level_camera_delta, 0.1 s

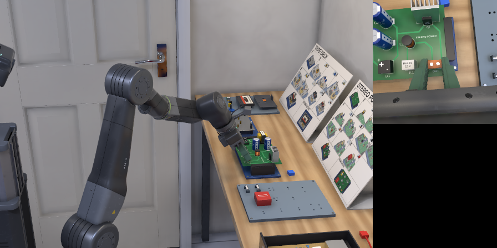R 196 858 1605, 54 84 6, 11 0 -99, 21. Base. Camera 1728, 0 42 91, 100 1 0

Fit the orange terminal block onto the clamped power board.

R500506500500500500479 B500500500
